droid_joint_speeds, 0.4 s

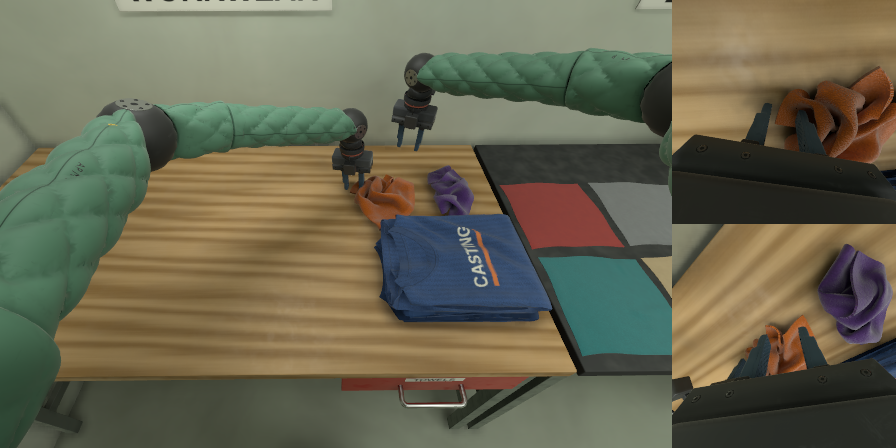R joints 91 31 -108 72 96 -73 -117, 960 -215 931, 0 0 -100, -39 -92 0, 40. L joints 80 13 -105 66 91 -68 39, 905 -58 816, -2 -8 -100, -26 -96 8, 35. Torso joints 746. Base. Head 0 48. Camera 148 -2 1502, 66 0 -75, 0 -100 0

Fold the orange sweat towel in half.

[0.00, -0.01, 0.00, -0.01, 0.00, 0.00, -0.01, 0.63, -0.02, -0.01, 0.00, -0.03, 0.00, 0.01, -0.02, 0.69, -0.001, 0.000, 0.000, 0.000, 0.00, 0.00]
